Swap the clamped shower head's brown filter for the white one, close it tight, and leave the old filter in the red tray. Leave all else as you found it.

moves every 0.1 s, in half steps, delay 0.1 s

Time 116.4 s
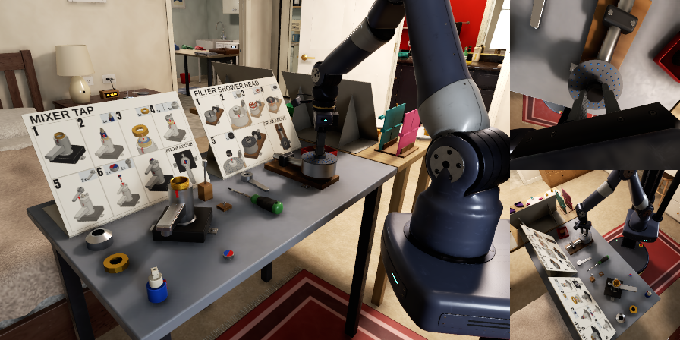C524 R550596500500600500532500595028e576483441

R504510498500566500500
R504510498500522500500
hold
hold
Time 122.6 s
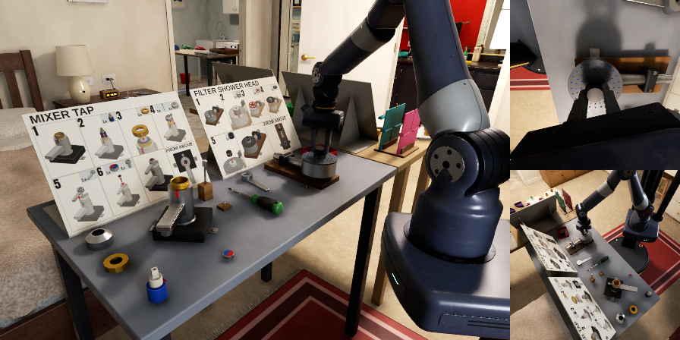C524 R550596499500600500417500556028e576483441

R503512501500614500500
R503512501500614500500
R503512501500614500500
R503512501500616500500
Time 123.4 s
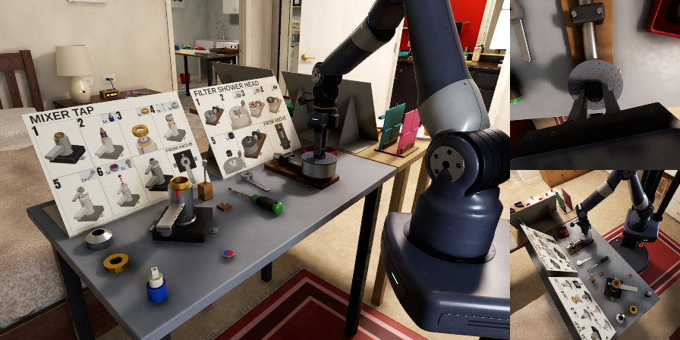C524 R550596500500600500557500582028e576483441

hold
R502512499500500500515
R502512499500500500510
R502510499
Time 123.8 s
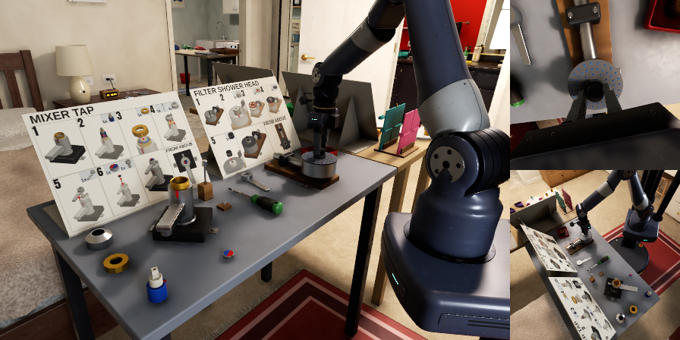C524 R550596500500600501558499581036e576483441

hold
R500510500500492500500
R499512498500452500500
R499512498500408500500
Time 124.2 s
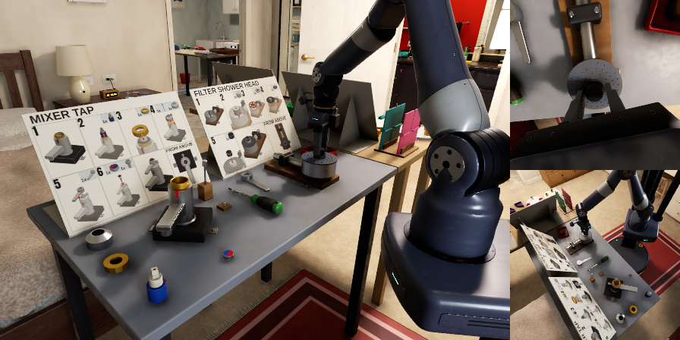C524 R550596500500600500552500585038e576483441

R500512500500388500500
R500512500500388500500
R502510499500386500500
R501510497500384500500
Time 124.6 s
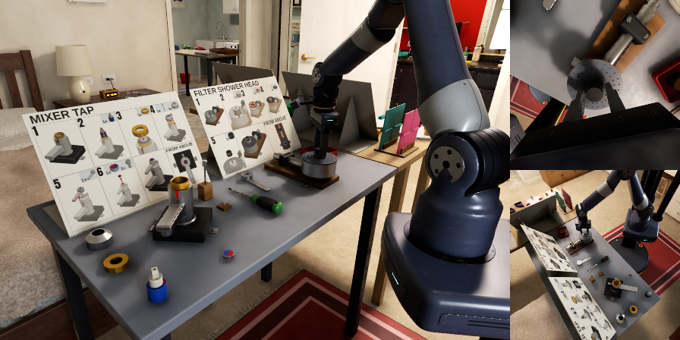C524 R550596500500600500473500596038e576483441

R499510498501386502500
R499512498501386502500
R502512499502386499500
R502512499502384499500
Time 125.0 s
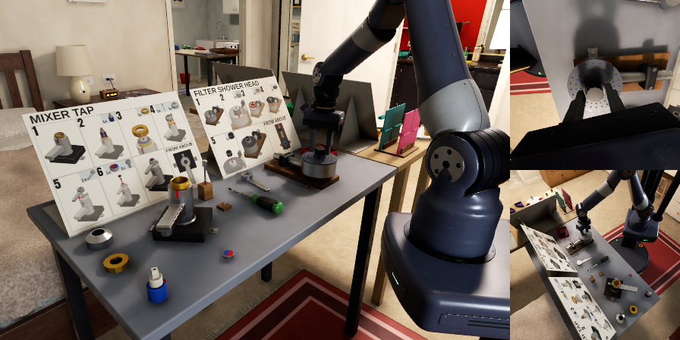C524 R550596500500600500409500541038e576483441

R500510500500388500500
R500510500500388500500
R500512500502388499500
R499512498502388499500
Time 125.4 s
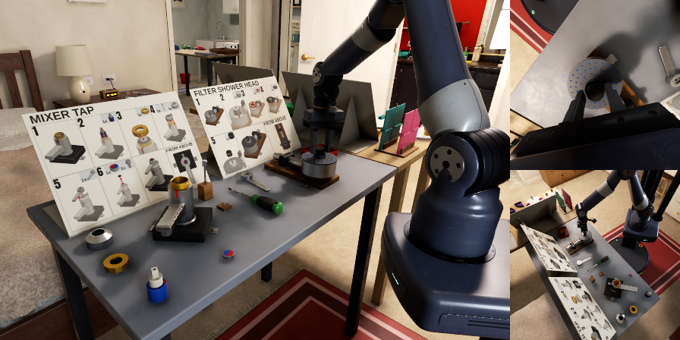C524 R550596500500600500410500457038e576483441

R499510498500386500500
R502510499500384500500
R502512499500386500500
R500512500502386499500
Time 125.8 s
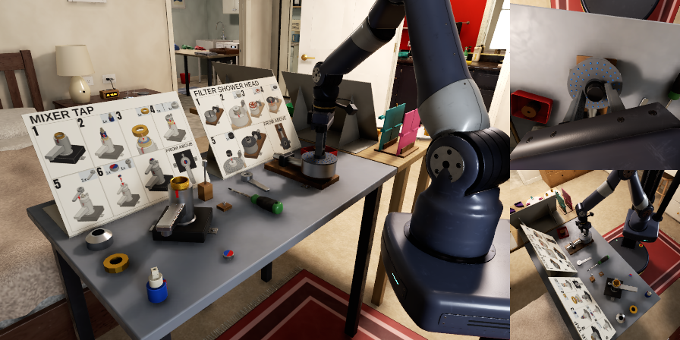C524 R550596500500600500474500403038e576483441

R500512500502386499500
R501510497500386500500
R501510497500388500500
R500512500501388502500
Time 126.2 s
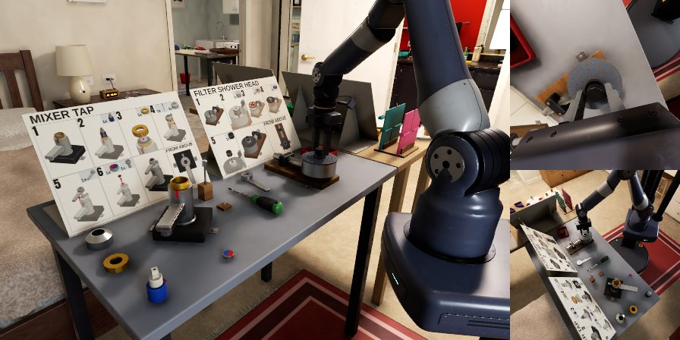C524 R550596500500600500557500418038e576483441

R500512500501384502500
R500512500502392499500
R500510500502436499500
R499510498500478500500
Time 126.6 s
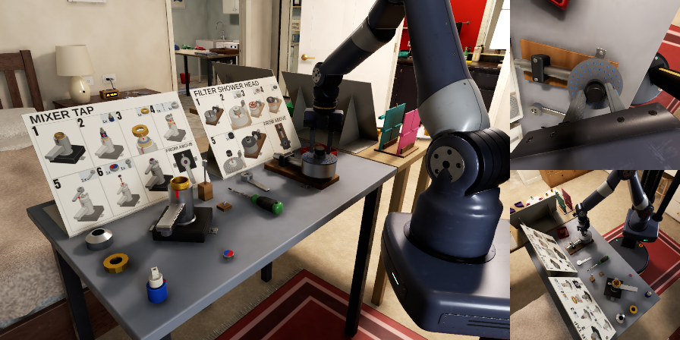C524 R550596500500600500599500485038e576483441

R501510497500496500500
hold
R500512500
R500512500500502500481
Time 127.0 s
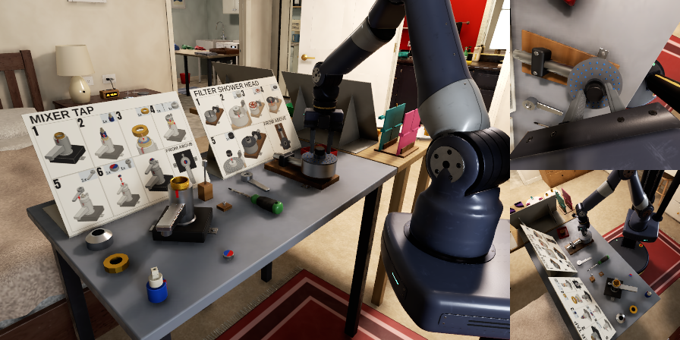C524 R550596499500600500599500487038e576483441

hold
hold
hold
R502510499500508500500
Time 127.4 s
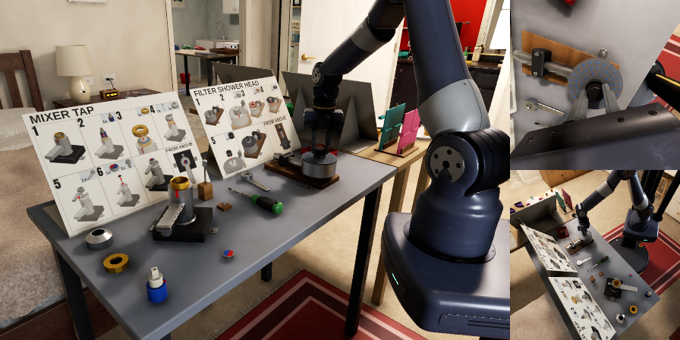C524 R550596500500600500599500487029e576483441

R502512499500548500500
R502512499500592500500
R502512499500612500500
R502512499498614501500
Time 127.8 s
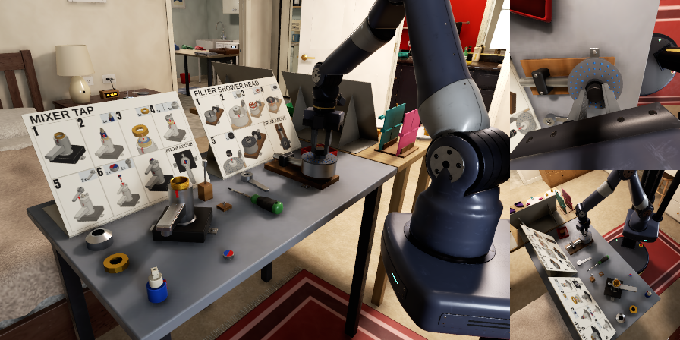C524 R550596500500600500582500443028e576483441

R500512500498614501500
R500512500500614500500
R500512500500616500500
R500512500498614501500
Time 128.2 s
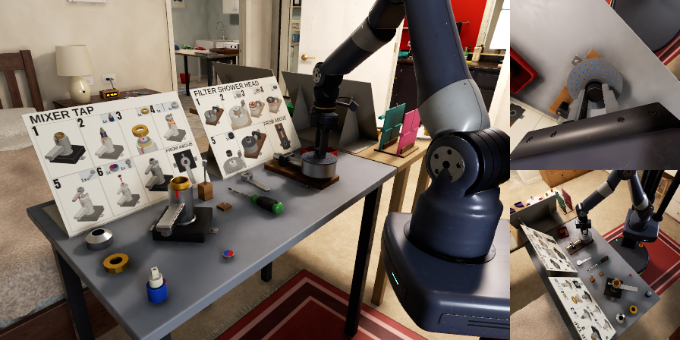C524 R550596500500600500509500400028e576483441

R500512500498614501500
R500512500498614501500
R500510500498616501500
R500510500498616501500
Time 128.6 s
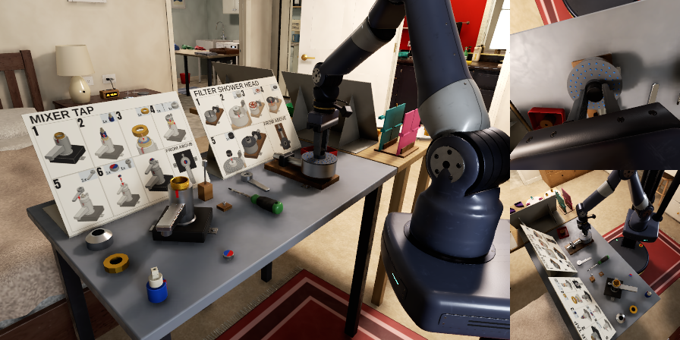C524 R550596499500600501430501429028e576483440

R500510500498616501500
R501510502498614501500
R501510502498614501500
R501510502501616502500
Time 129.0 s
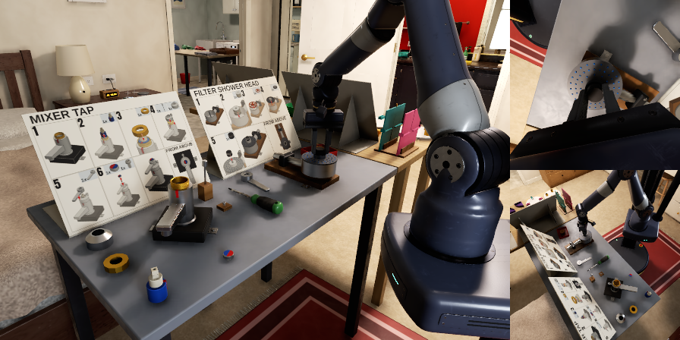C524 R550596499500600499402500519028e576484441

R501510502500616500500
R503510501500616500500
R503510501500616500500
R503510501500614500500
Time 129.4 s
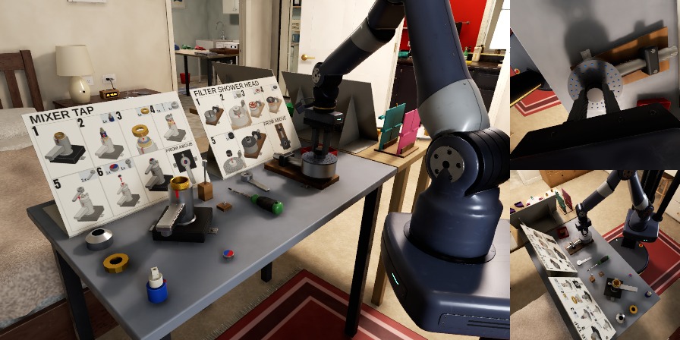C524 R550596499500600500443500582028e576484441

R503510501500602500500
R503510501500588500500
R502510499500580500500
R500510500500570500500
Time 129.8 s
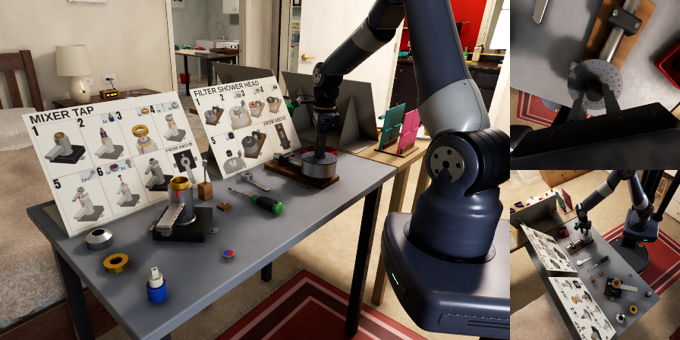C524 R550596500500600500511500599029e576483441

R500510500500558500500
R500512500500548500500
R500512500500536500500
R500512500500528500500
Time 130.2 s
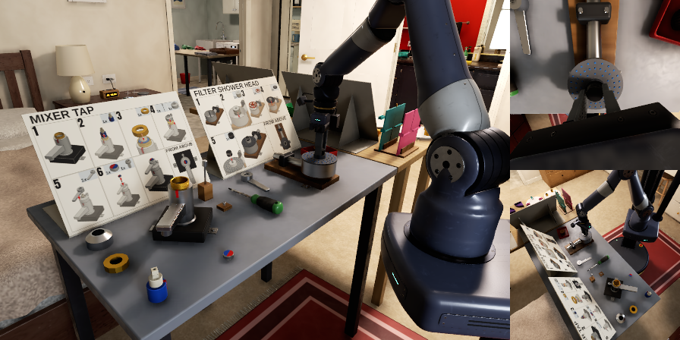C524 R550596499500600500549500587029e576483441

R500512500500518500500
hold
hold
R502512499500502500526
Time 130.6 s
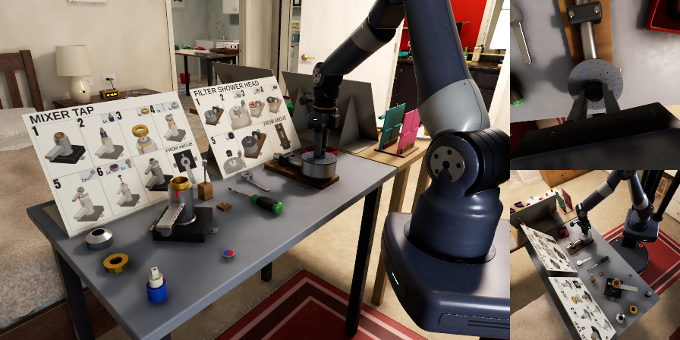C524 R550596499500600500557500582029e576483441

hold
hold
R500510500
hold
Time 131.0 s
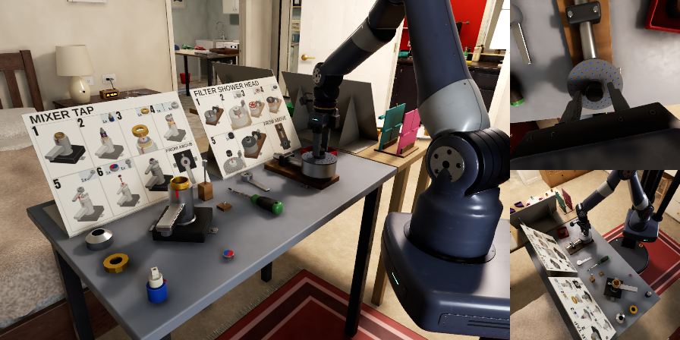C524 R550596500500600500558500582052e576483441

hold
R499508498
R499492498
R501472497
